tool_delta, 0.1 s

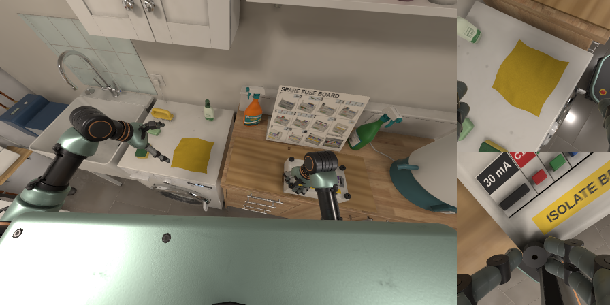R 282 662 205, 0 100 0, 70 0 -71, 21, tips 0 -20 145, 12 18 146, -12 18 146. L -259 503 328, 33 88 34, 29 25 -92, 126, tips 0 75 145, 12 -74 147, -12 -74 147. Base. Camera 760, 0 87 49, 100 0 0

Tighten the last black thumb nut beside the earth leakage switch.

R499500500500500439502t500500500i500500500m500501500 L500500500 B500500500
